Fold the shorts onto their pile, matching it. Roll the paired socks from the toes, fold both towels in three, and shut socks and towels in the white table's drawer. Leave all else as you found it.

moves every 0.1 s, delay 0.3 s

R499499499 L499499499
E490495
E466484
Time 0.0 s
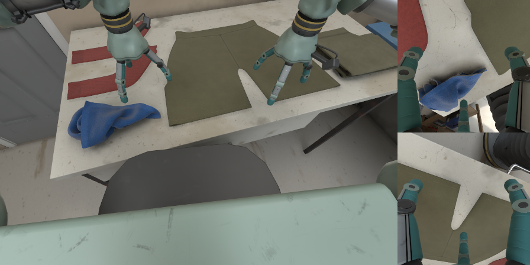C560 R559594345500600500401500490142t500418647i571541647m429541647e618548309 L459593347500600500599500510142t500582647i571459647m429459647e399537310 E494560

R500498499 E432468
E399453
E378443
E374442
E389448
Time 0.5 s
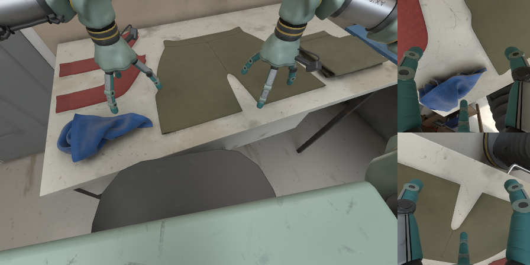C556 R541595352500600500403500474142t500418647i571541647m429541647e605549326 L442594339500600500597500526142t500582647i571459647m429459647e389539292 E485556

E420463
hold
hold
hold
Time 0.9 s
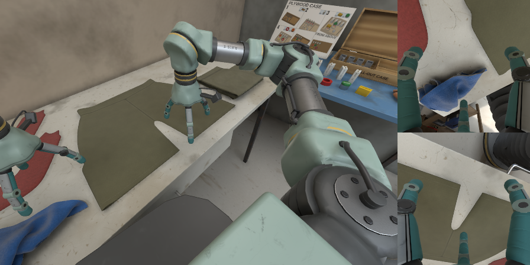C543 R480599355500600500427500431142t500418647i571541647m429541647e549553362 L399598295500600500573500569142t500582647i571459647m429459647e374543229 E456543

hold
hold
hold
hold
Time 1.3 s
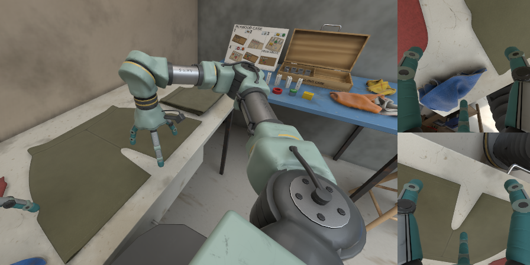C540 R467600352500600500435500424142t500418647i571541647m429541647e534554366 L392599284500600500565500576142t500582647i571459647m429459647e375543216 E450540

E492496
E468487
E435473
E404460
E388453
E391454
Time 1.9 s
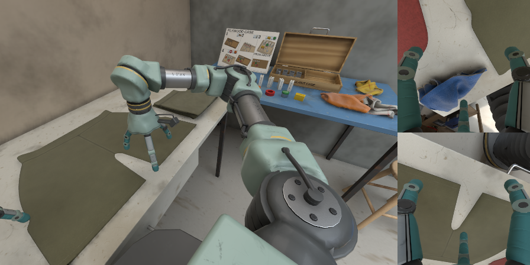C537 R455601348500600500443500418142t500418647i571541647m429541647e521554369 L388600272500600500557500582142t500582647i571459647m429459647e377544203 E444538

E415464
E449479
hold
hold
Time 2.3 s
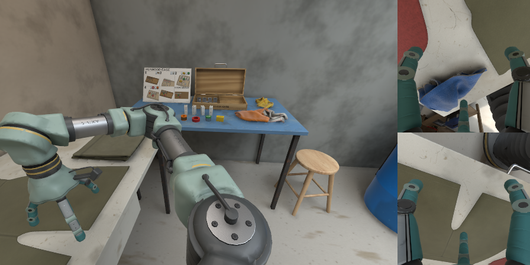C527 R409604316500600500484500401142t500418647i571541647m429541647e460558363 L381604219500600500516500599142t500582647i571459647m429459647e401548152 E419527

hold
hold
hold
hold
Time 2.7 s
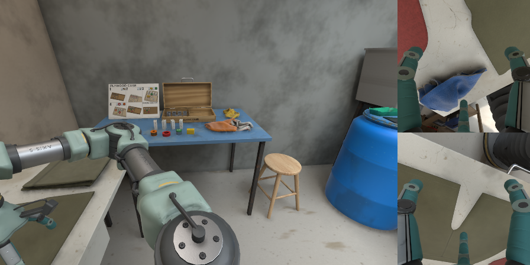C525 R403605308500600500492500400142t500418647i571541647m429541647e449559360 L382604209500600500508500600142t500582647i571459647m429459647e408548144 E414525

E502500
E513500
E533501
E557502
E583502
E606503
E628504
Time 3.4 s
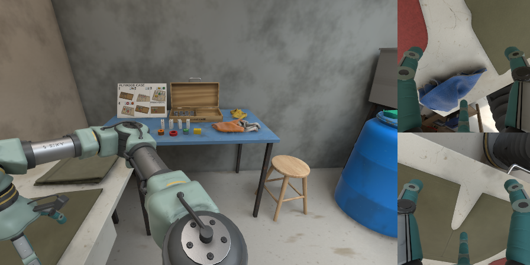C525 R411605318500600500482500402142t500418647i571541647m429541647e463558364 L381604222500600500518500598142t500582647i571459647m429459647e400548154 E420525

E647505
E664505
E676506
E685506
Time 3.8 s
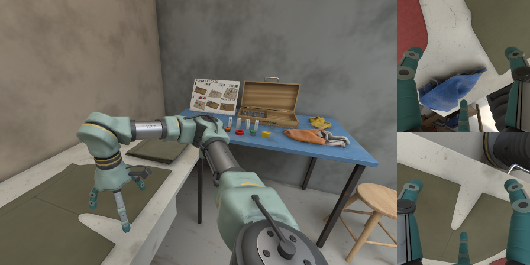C526 R463605350500600500438500422142t500418647i571541647m429541647e530558366 L391604279500600500562500578142t500582647i571459647m429459647e376548210 E448526

E689506
E689506
E685506
E677506
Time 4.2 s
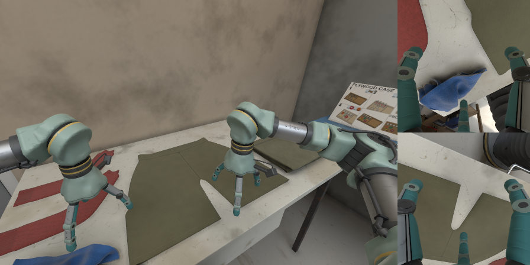C527 R555604343500600500401500486142t500418647i571541647m429541647e615558309 L454603341500600500599500514142t500582647i571459647m429459647e396548301 E491527

E665505
E649505
E630504
E608503
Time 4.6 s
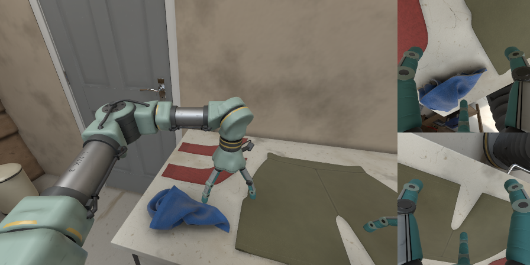C529 R617604275500600500418500558142t500418647i571541647m429541647e638557209 L543603343500600500582500442142t500582647i571459647m429459647e473547354 E535529

E584503
E558502
hold
hold
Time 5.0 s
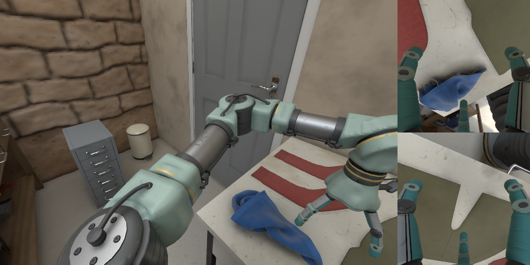C529 R625603219500600500452500588142t500418647i571541647m429541647e614557151 L588603313500600500548500412142t500582647i571459647m429459647e531547353 E561530

hold
hold
hold
hold
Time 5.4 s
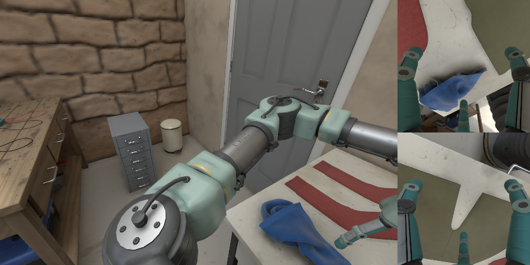C530 R622603200500600500466500594142t500418647i571541647m429541647e601557134 L600603298500600500534500406142t500582647i571459647m429459647e549547347 E570530

hold
E497500
E481503
E452508
E418514
E385520
E361524
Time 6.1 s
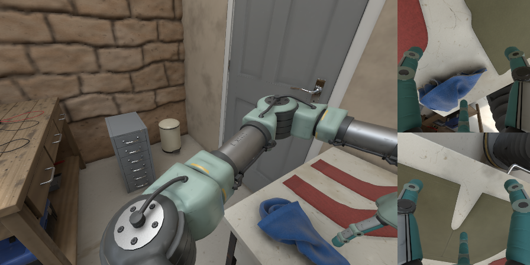C530 R624603208500600500461500592142t500418647i571541647m429541647e607557141 L595602305500600500539500408142t500582647i571459647m429459647e542547350 E566531

E347526
E346527
E357525
E379521
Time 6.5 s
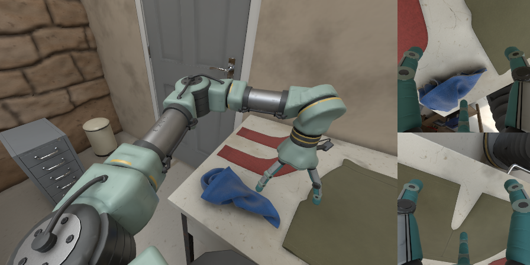C535 R619601272500600500420500560142t500418647i571541647m429541647e637555206 L546601342500600500580500440142t500582647i571459647m429459647e477545355 E536536

E410515
hold
hold
hold
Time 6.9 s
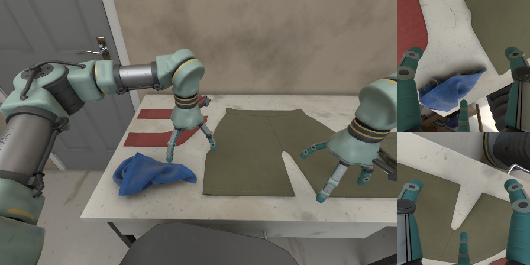C541 R580600328500600500400500510142t500418647i571541647m429541647e631553281 L482599350500600500600500490142t500582647i571459647m429459647e416543325 E505541

hold
hold
hold
hold
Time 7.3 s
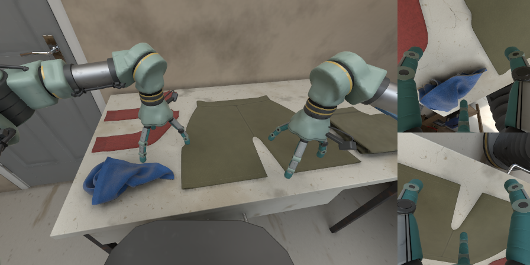C542 R571599335500600500400500501142t500418647i571541647m429541647e626553292 L471599348500600500600500499142t500582647i571459647m429459647e408543318 E500542

R503498501501502500500t500505500i496498500m504498500 L504498499500501500500t500495500i495503500m505503500
R506497504501504500500t500512500i490494500m510494500 L508497498500503500500t500488500i489506500m511506500
R511497507502506500500t500511500i490494500m510494500 L513497498500504500500t500488500i490506500m510506500
R514496509502507500500t500509499i491495499m509495499 L516496498500506500500t500491500i491505500m509505500
R518496510502508500500t500506500i491495500m509495500 L520496498500507500500t500494500i490506500m510506500
R520495512502510500500t500505500i490494500m510494500 L522495498500508500500t500495500i490506500m510506500
R522495513502511500500t500506500i490494500m510494500 L525495498500508500500t500495500i491505500m509505500
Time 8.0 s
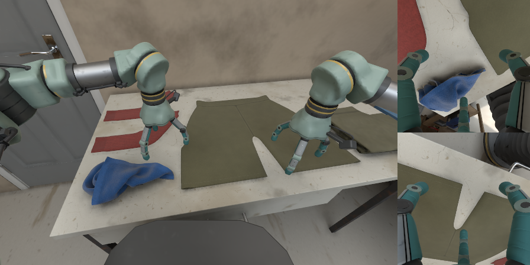C542 R574599336500600501400500505124t500430647i561535647m439535647e627553291 L474598348500600500600500496124t500570647i560465647m440465647e411542319 E500542

R524494514503512500500t500507500i490494500m510494500 L527495498500509499500t500493500i490506500m510506500
R526494516503513499500t500508500i490494500m510494500 L529495498500509499500t500492500i490506500m510506500
R528494517504514499500t500508500i490494500m510494500 L530495497501510499500t500492500i490506500m510506500
R529493518504514499500t500508500i490494500m510494500 L532494497501511500500t500492500i491505500m509505500
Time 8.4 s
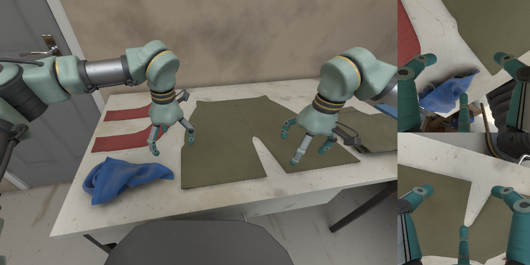C542 R580598340500600503401499515101t500438647i549528647m451528647e628553289 L481597348499600499599500488102t500563647i549472647m451472647e417541321 E500542

R531493518504515500500t500508500i495497500m505497500 L533494497501511500500t500491500i496502500m504502500
R531493519504515500500t500509500i495498500m505498500 L535494497500512500500t500491500i496502500m504502500
R532493519504516500500t500511500i496498500m504498500 L535494497500512500500t500489500
R532493520504516500500t500501500i498499500m502499500 L536493497500512500500t500495499i490506498m510506498
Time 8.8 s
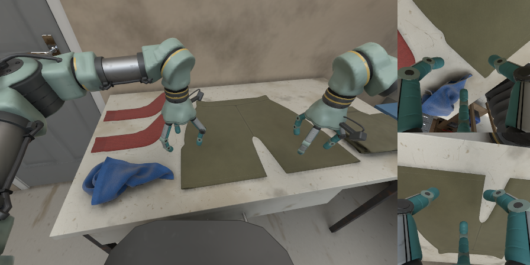C542 R589596346501600507404499530076t500448647i537521647m463521647e630552287 L490596347500600500597500477078t500553647i538478647m462478647e426539323 E500542

R533492521504516499500t500507499i488493497m512493497 L536493498500512500500t500497500i499501500m501501500
R533492521504516499500t500504500i499499500m501499500 L537493498500512499500t500498500
R533492521504517499500t500505500 L537494497500512499500
R532493520504517500500t500502500 L536494497500512499500
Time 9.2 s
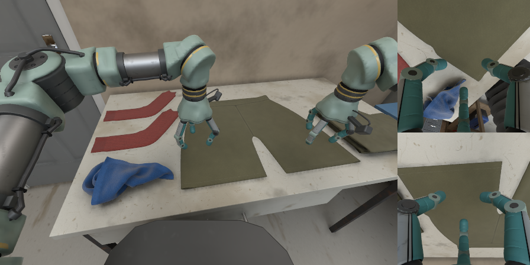C542 R599595352502599510411497545065t500456647i534520647m466520647e630552286 L502594347500600500594500465062t500542647i532482646m468482646e436537325 E500542

R532493519504516500500 L535493497500512500500
R531493519504515500500t500501500 L534493498501512500500
R530493519504515499500 L534493497501512500500e537500498
R529493518504515499500 L533494497501511499500
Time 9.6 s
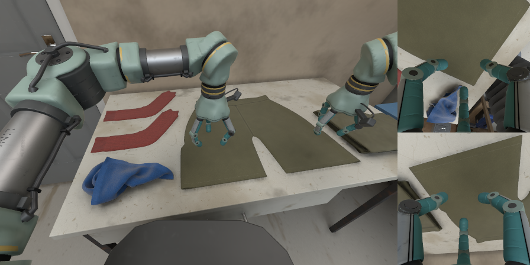C542 R609593359504599513420495560059t500461647i532519647m468519647e629551287 L513593346500600499588500453064t500541647i535480647m465480647e447536325 E500542

R528493517504514499500 L531495497500511499500
R527493516503513500500 L529495498500510500500
R524494515503512500500 L527494498500509500500
R522494514503512500500 L525494498500508500500
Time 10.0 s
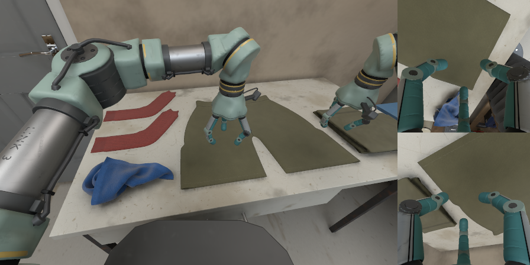C542 R618592365506599516429493571059t500462647i533519647m467519647e628551288 L522591346500600500583500444065t500540647i535480647m465480647e455535324 E500542

R521494513503511499500 L523495498500508499500
R518494511502510499500 L520496498500507499500
R515495509502508499500 L517496498501506500500
R512496507502506499500 L514497498501505500500
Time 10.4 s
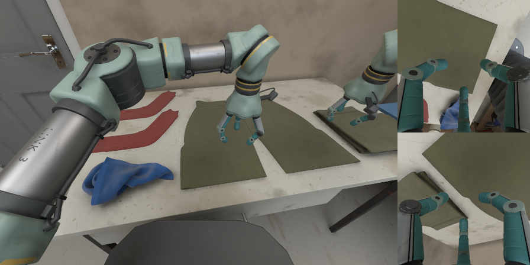C542 R626590370508598518440491579059t500462647i533519647m467519647e626550291 L531590345500600500577500436065t500540647i535480647m465480647e465534322 E500542

R509497505502505500500 L511497498501504500500
R506497503
hold
hold
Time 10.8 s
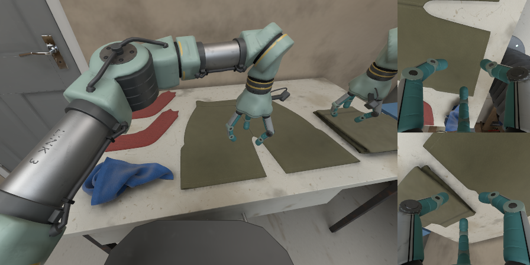C542 R632589373511598519448490584059t500462647i533519647m467519647e624549293 L538589345500600500572500431065t500540647i535480647m465480647e471534320 E500542

hold
hold
hold
L499498498
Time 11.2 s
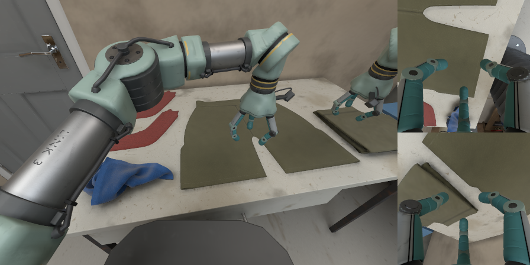C542 R633589374511597520450488586059t500462647i533519647m467519647e623549294 L539589345500600500570500429065t500540647i535480647m465480647e473533320 E500542

R498497498 L498498497
R498496497 L498497497
hold
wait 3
E496500
